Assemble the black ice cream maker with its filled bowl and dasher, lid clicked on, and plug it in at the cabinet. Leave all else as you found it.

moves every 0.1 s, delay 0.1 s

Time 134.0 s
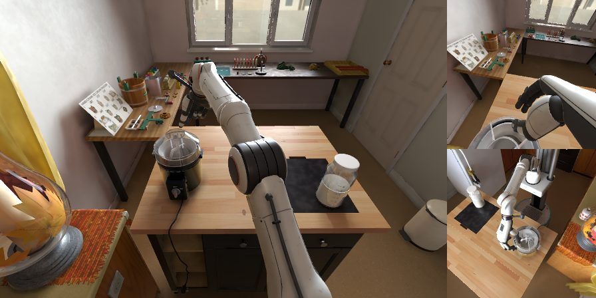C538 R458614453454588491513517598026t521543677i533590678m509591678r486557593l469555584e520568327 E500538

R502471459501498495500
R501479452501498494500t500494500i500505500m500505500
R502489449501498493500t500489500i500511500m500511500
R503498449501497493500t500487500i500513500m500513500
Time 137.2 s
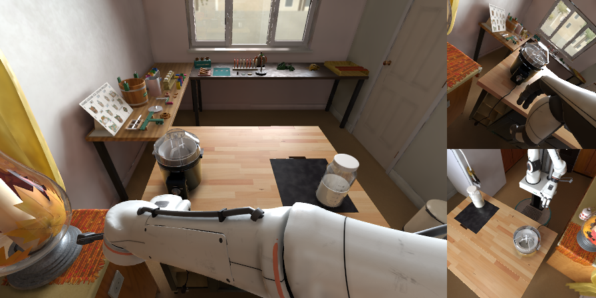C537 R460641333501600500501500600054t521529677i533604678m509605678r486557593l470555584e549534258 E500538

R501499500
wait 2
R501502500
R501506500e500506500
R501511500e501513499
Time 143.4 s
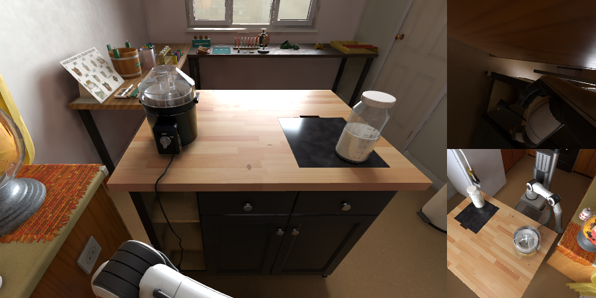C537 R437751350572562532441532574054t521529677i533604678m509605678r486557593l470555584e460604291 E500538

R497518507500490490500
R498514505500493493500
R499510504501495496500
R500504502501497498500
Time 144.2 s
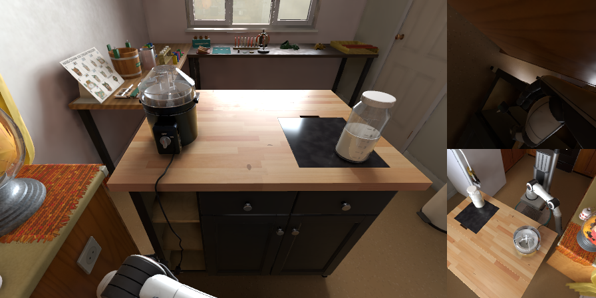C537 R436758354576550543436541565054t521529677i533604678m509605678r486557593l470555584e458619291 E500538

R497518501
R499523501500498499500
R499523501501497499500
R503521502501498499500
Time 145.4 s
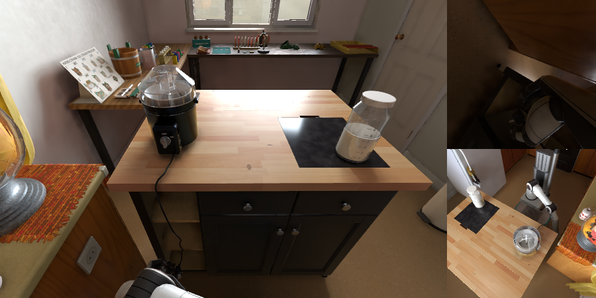C537 R442777359576544549435542563052t521530677i533603678m509604678r486557593l470555584e460639292 E500538

Rt500503500i500497500m500497500
Rt500505500i500495500m500495500
Ri500495500m500495500
Rt500504500i500495500m500495500
Rt500504500i500495500m500495500
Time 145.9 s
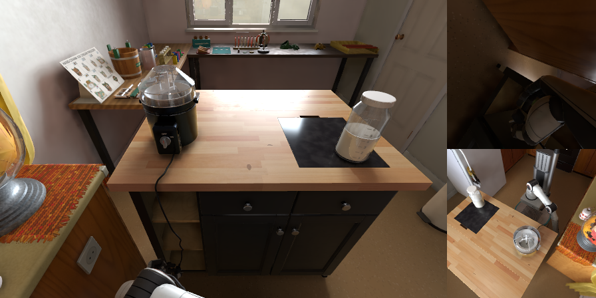C537 R441777359576544549435542563044t521534677i533599678m509599678r486557593l470555584e460639292 E500538

Rt500504500i500495500m500495500
Rt500504500i500495500m500495500
Rt500504500i500495500m500495500
Rt500504500i500495500m500495500
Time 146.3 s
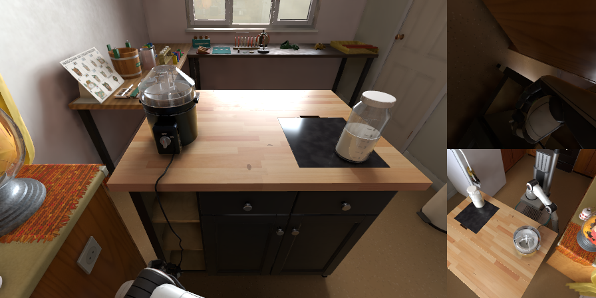C537 R441777359576544549435542563032t522539677i533592678m509592678r486557593l470555584e460639292 E500538

Rt500505500i500495500m500495500
Rt499500500i500499500m500495500
Rt500499500m500494500
Rt501510497i500495498m500497498
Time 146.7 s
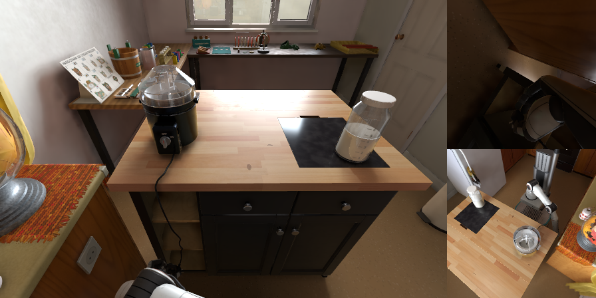C537 R441777359576544549435542563026t521540677i533589679m509587678r486557593l470555584e460639292 E500538

Rt502527492i499487496m499491495r499501497l500501497
Rt504540486i497481494m499486492r500500496l501500496
Rt505542484i497480493m499482492r500500496l501501496
Rr500500496l501501496
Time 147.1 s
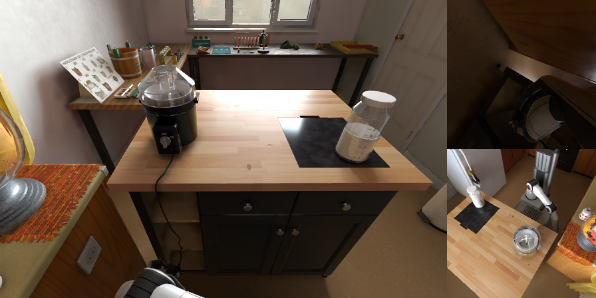C537 R441777359576544549435542563022t521543676i534587678m509586677r486557590l470555581e460639292 E500538

Ri497480493r500500496l501501496
Rr500501496
Rr500501496l500501497
Rr499501496l500501497
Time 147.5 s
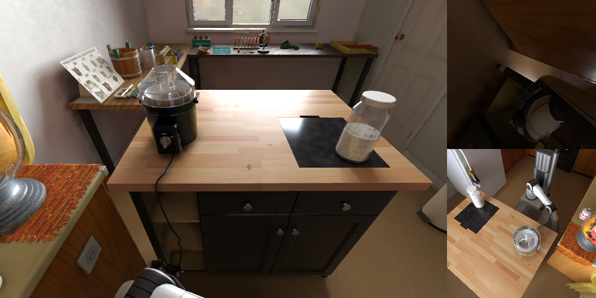C537 R441777359576544549435542563022t521543676i534587678m510586677r487558586l471557577e460639292 E500538

R501498499
R504491497500501500500r499501497l500501497
R507482495
R508474493500502500500
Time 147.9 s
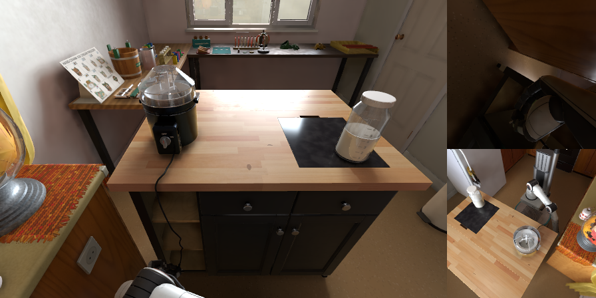C537 R442776358576544548435542563022t521543676i534587678m510586678r486558582l470558574e460637292 E500538

R510470492500503500500t506540484r500502498l500501499
R510470492500504500500
R510472492500504499500
R508477493500503499500
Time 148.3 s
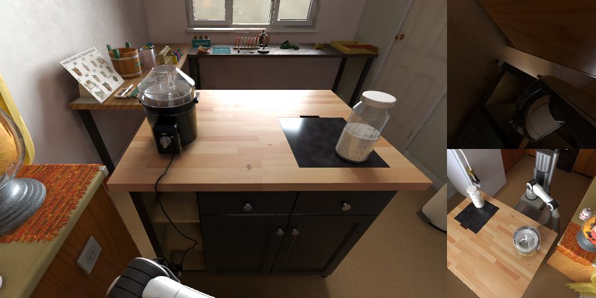C537 R447763354577545545437542566022t521543676i534587678m510586678r486560579l469559572e459620292 E500538

R506482495500502499500
R504490497
hold
hold
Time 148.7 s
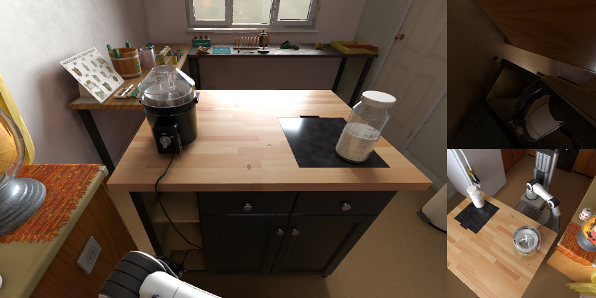C537 R449757352578545544439542567022t521543676i534587678m510586678r486560579l469559572e459615291 E500538

hold
R501497500500503502500
R502494500499506505500
R504490500497509508500
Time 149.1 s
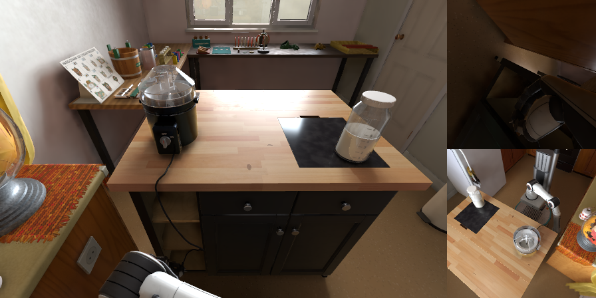C537 R449757352579545542440542568022t521543676i534587678m510586678r486560579l469559572e459615291 E500538

R505488499496511511500
R505486498496513512500t507540484r499501500
R505486498496514512500
R504485498496515513500
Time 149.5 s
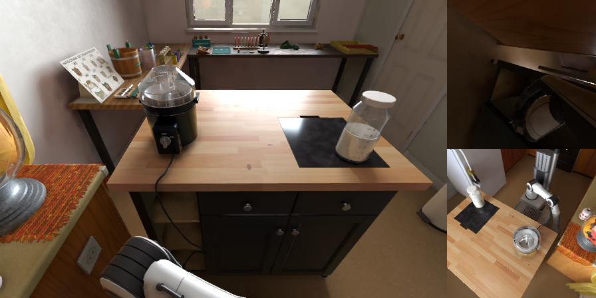C537 R451753351576559528445537575022t521543676i534587678m510586678r486560579l469559572e462605295 E500538

R504485497496515513500
R504484497496514512500
R504484497497514512500
R503483496497515512500
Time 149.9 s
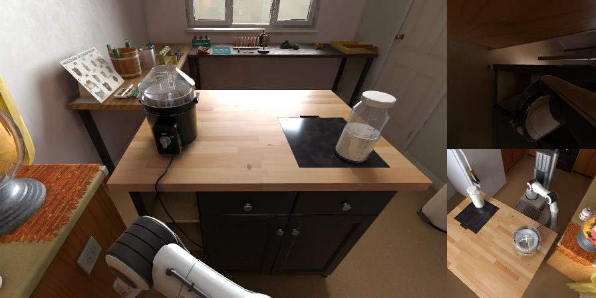C537 R452747349565575506456531585022t521543676i534587678m510586678r485561580l469559572e468590299 E500538

R503483496497515512500
R502483496497515512500
R501484494496514512500
R500484493496514512500
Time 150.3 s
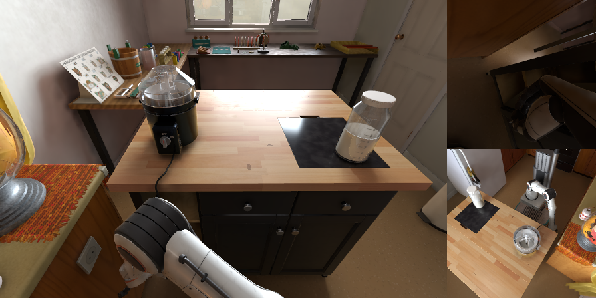C537 R452741346549586490471528592022t521543676i534587678m510586678r485561580l469559572e475580301 E500538

R499484492496514512500
R498484491495514512500
R497485491495514512500t507540484i496479492
R496485491495514512500
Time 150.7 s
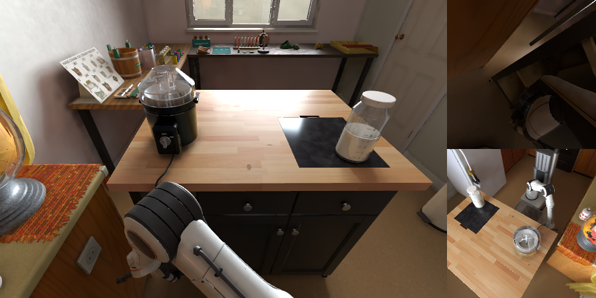C537 R450735342531592477483529594022t521543676i534587678m510586678r485561580l469559572e480573301 E500538

R495485491495513513500
R494484490495513513500
R492484490495513513500
R491484491495512514500
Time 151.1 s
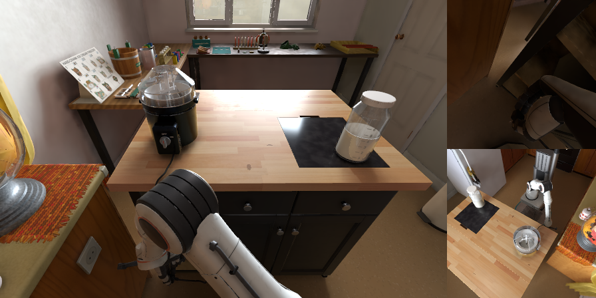C537 R446729337507594467496533594022t522543676i534587678m510586678r485561580l469559572e486565300 E500538

R491483491494512514500
R490482491494512514500
R488482492495512515500
R488482492496511515500
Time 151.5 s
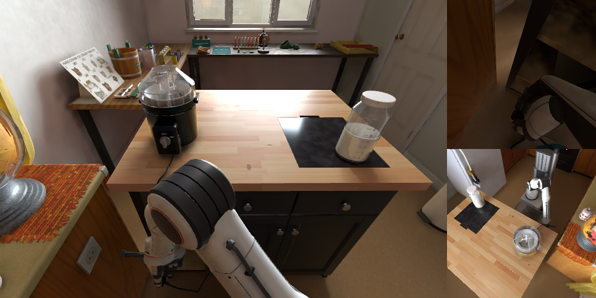C537 R440721333480590461506541591022t522543676i534587678m510586678r485561580l469559572e493558299 E500538

R487481492496510515500
R486480492496510516500
R485480493496510516500
R485479494497510517500
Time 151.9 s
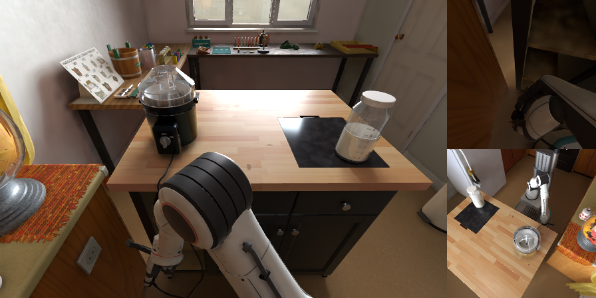C537 R432712331454580461510548587022t522543676i534587678m510586678r485561580l469559572e498554296 E500538

R484478496498509517500
R485476498499508517500
R484475499501507518500
R485474500502507518500
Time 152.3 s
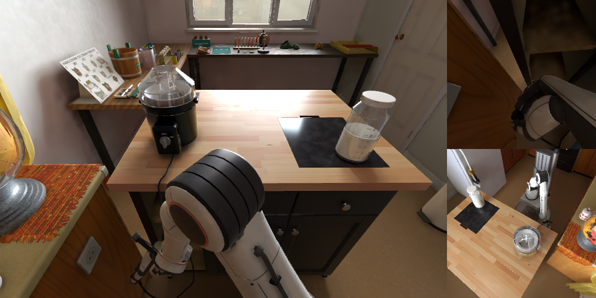C537 R424701330431565468510552585022t521543676i534587678m510586678r485561580l469559572e501551294 E500538

R486473502504506518500
R487472503506506518500
R490474504509505516500
R492476504512504515500
